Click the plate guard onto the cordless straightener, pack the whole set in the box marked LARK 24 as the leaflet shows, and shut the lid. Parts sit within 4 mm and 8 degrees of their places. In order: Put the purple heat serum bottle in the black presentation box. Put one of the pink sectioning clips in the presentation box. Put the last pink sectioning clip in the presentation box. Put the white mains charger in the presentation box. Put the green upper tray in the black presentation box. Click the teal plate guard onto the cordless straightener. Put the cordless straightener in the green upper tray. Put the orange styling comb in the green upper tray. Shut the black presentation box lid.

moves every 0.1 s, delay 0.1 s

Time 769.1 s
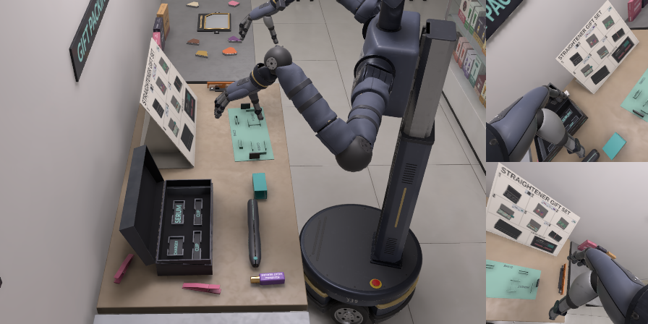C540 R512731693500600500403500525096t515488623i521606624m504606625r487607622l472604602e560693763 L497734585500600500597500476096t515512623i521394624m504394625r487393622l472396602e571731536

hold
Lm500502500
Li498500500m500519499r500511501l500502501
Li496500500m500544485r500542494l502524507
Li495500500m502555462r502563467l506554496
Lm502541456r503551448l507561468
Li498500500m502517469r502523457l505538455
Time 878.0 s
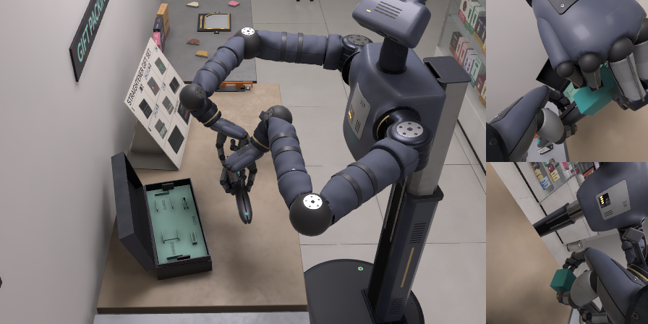C540 R493758562507592462599499515046t513516625i524577625m506577626r490543557l478541552e502708641 L497759533504597474599499514025t516474624i524434625m506433625r490457556l478459551e536720471

R500500507m501501500r500499504l501500503
R500500509t501500500r500500503l500500503
R499500513r500500502l500500502
R498500515r500500502
R498500515r500500502
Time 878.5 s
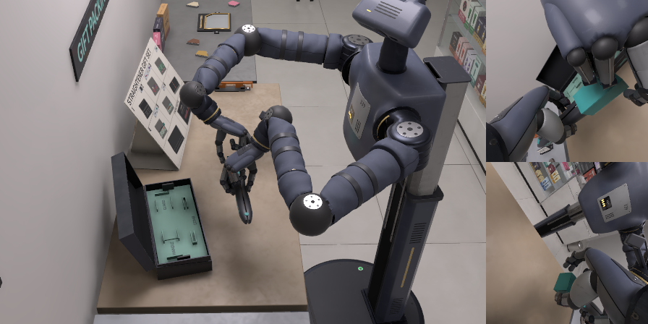C540 R493758566506592462599499515052t515513625i524580625m507581626r490541563l478540558e502707645 L497759533504597474599499514025t516474624i524434625m506433625r490457556l478459551e536720471

R498500514r500500502l501500501
R499500510r500499501
R500500506
hold
hold
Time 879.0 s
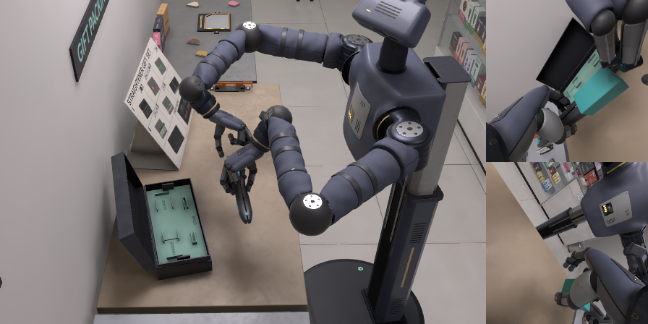C540 R492758572507592462599499515052t515513625i524580625m507581626r490540566l479539559e503707650 L497759533504597474599499514025t516474624i524434625m506433625r490457556l478459551e536720471

hold
R501498505501504500500
R501496510502509500500
R501495515502513500500
R502494519502516500500
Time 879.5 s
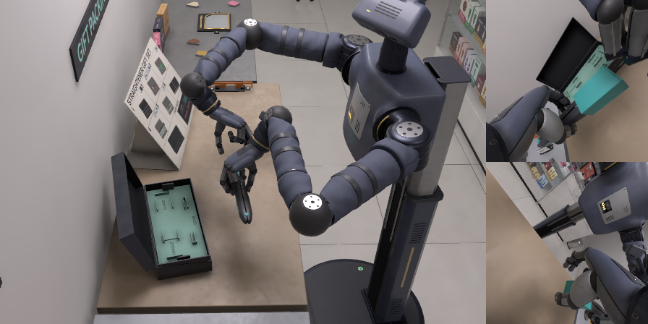C540 R492758575503593464600499507052t515513625i524580625m507581626r490540566l479540559e504706653 L497759533504597474599499514025t516474624i524434625m506433625r490457556l478459551e536720471

R502492524503521500500 Lt501469488i498515495m499516493
R502490528505526499500 L498500500
R503490531505529498500 L488504501e498493502
R503489532505529498500 L475509503500499501500e494492507
R502490533505529498500 L461513504501498501500e491499512
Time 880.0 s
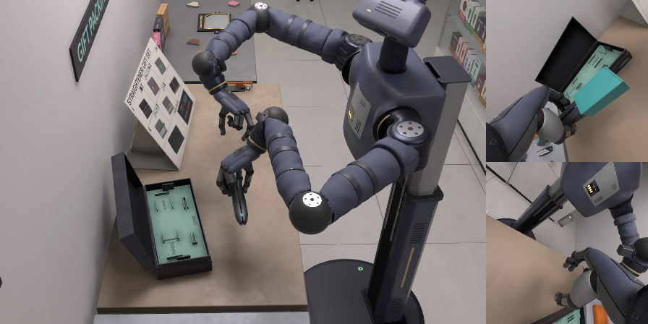C540 R493753590490596473592499461052t515513625i524580625m507581626r490540566l479540559e512702673 L493760534504597474599499514025t515474624i524434625m506433625r490457556l478459551e536719471

R501490533504529497500 L451518505501497501500e488507517
R501490532504529497500 L445520504501497502500e486508521
R501490532504529496500 L443522505501498502500e485512525
R501490532503529496500 L443520505501498502500e486515527
R501490532503530496500 L446520505501497502500e486514530
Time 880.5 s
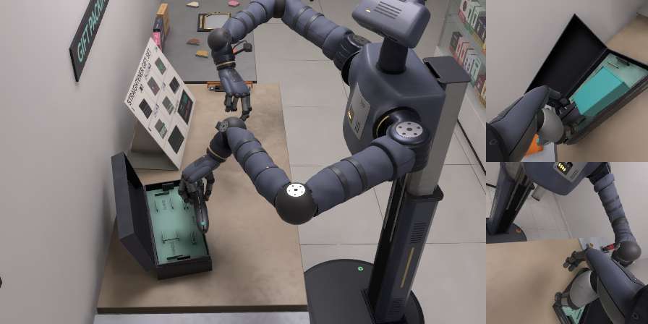C540 R493748608484598488558500419052t515513625i524580625m507581626r490540566l479540559e527699693 L465771536505597476598500519025t515474624i524434625m506433625r490457556l478459551e529722481

R501490532502530495500 L456518504e488511528
R501489532502529495500 L467516503500499502500e491508523
R501489532502529495500 L479514502500499502500e495505515
R501490532501529495500 L489512501
R502490532500529495500 L495511501
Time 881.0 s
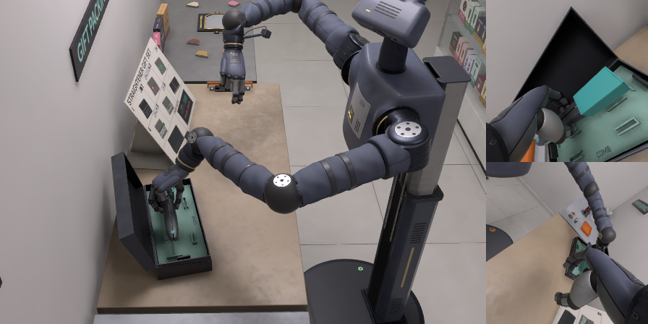C540 R493742626490599499506500400052t515513625i524580625m507581626r490540566l479540559e545700706 L446781538504597476597501523025t514473624i524434625m506433625r490457556l478459551e523727494

R501490532500529495500 L499511500t504469488
R500490531500528495500 L500508500
R500491528499525496500 L500503500500500501500
R501493522499520497500
R501495515499514498500
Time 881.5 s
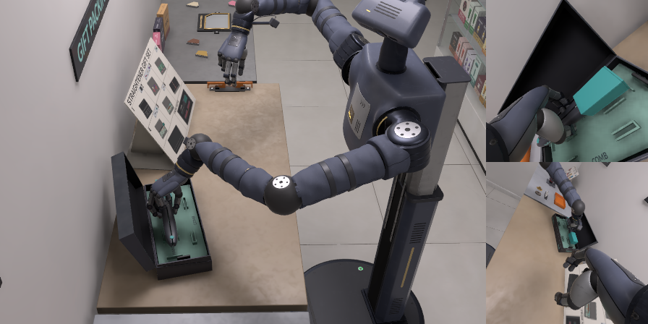C540 R493738643499600501456500410052t515513625i524580625m507581626r490540566l479540559e560707714 L445785538503597476597503523025t515474624i524434625m506433625r490457556l478459551e523730496

R500497508500507499500
hold
hold
R501500499500500500500
hold
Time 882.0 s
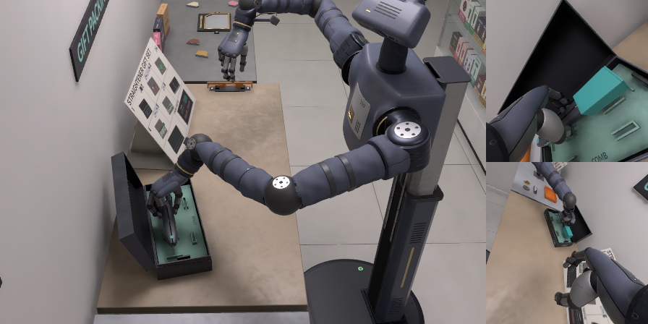C540 R493737646500600500448500415052t515513625i524580625m507581626r490540566l479540559e563709715 L445785537503597476597503523025t515474624i524434625m506433625r490457556l478459551e523730496

hold
L501499500
L500501500501500500500
L500503499501499500500
L500503499
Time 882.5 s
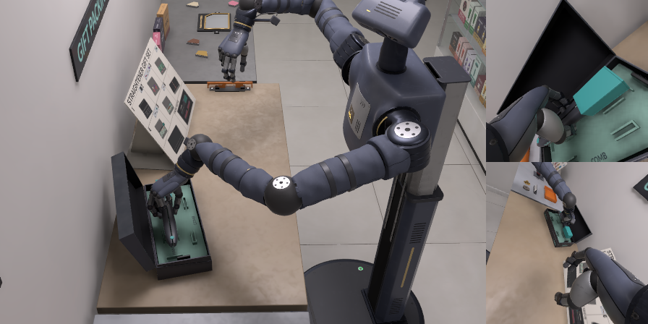C540 R494737646500600500447500415052t515513625i524580625m507581626r490540566l479540559e564709715 L445786537503597476597502523025t515474624i524434625m506433625r490457556l478459551e524730496

L501504500501499501500
L501504500
L500504499
L500504499
L501505500
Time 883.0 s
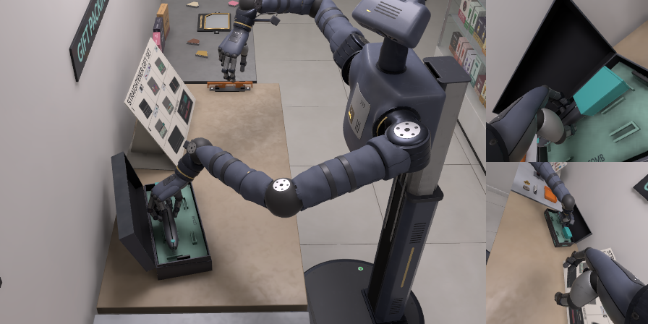C540 R494737646500600500447500415052t515513625i524580625m507581626r490540566l479540559e564709715 L445789537503597477597503524025t515474624i524434625m506433625r490457556l478459551e524732496

L501504500
L500504500
L500504500
L500504500
L500503500
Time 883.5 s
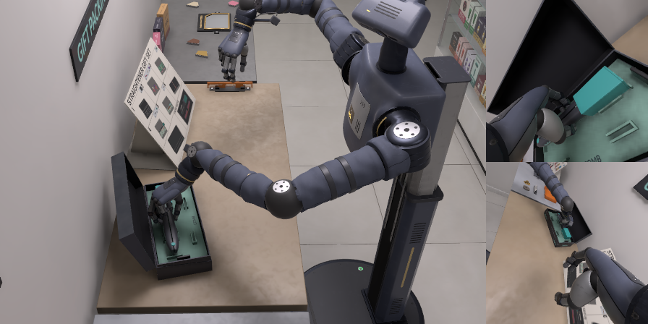C540 R494737646500600500448500415052t515513625i524580625m507581626r490540566l479540559e564709715 L445792537503597477597503524025t515474624i524434625m506433625r490457556l478459551e524733496

L501502500
L501501500
hold
L500499500
hold
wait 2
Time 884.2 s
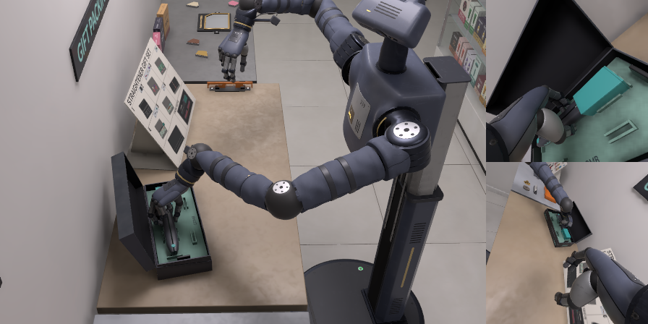C540 R494737646500600500448500415052t515513625i524580625m507581626r490540566l479540559e564709715 L445793537503597477597503524025t515473624i524434625m506433625r490457556l478459551e524734496

hold
L501500500
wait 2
Lt501484496i499508498m499508497
Lt499500500i500501500m500501500
L500499500t500502500i500499500m500499500
Lt500502500i500497500m500498500
Lt500503500i500496500m500497500
Lt500505500i500495500m500495500r500501502l500501501
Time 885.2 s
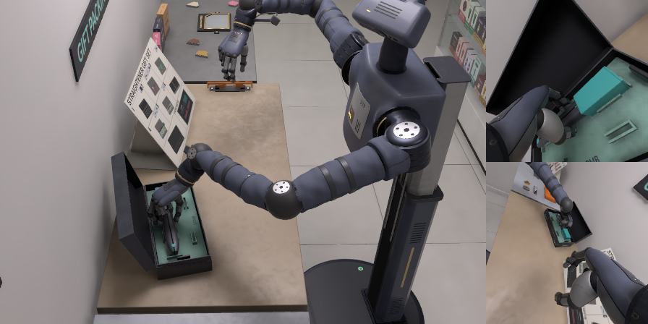C540 R494737646500600500447500415052t515513625i524580625m507581626r490540566l479540559e564709715 L445793537503597477597503524030t515477624i524431626m506431626r490457556l478459551e524734496

Lt500504500m500496500r500501504l501503503
Lt500501500i499498500m500498500l500502505
Lr500501506
Ll500500502
Lr500501505l501500502
